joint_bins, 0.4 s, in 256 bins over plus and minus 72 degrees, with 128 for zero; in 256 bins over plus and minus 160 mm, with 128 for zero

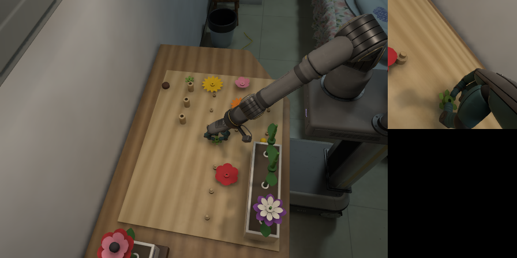R joints -64 41 -34 107 -11 7 50, 484 253 24, 0 0 -100, 100 8 0, 6, tips 14 25 90, 15 51 92, 5 37 58. Torso joints 573. Base. Camera 415 735 878, 16 -51 -85, -98 -18 -7

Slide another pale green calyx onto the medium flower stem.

128 122 128 128 127 133 126 9 128 128 128 128 127 128 128 128 128 128 128 128 128
